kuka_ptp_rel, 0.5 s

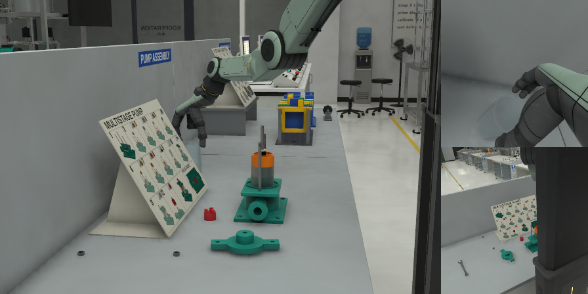R joints 51 40 45 17 -51 -28, 588 -530 108, 0 0 -100, 87 -49 0, 92, tips 20 1 149, 31 112 150, 8 112 150, -13 48 80. Torso joints 828. Base. Camera 158 1218 448, 18 -96 -20, -98 -18 -1

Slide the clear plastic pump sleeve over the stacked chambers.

PTP_REL {A1 -0.05, A2 0.71, A3 -3.71, A4 0.72, A5 2.89, A6 -1.11}
GRIP(91.0)
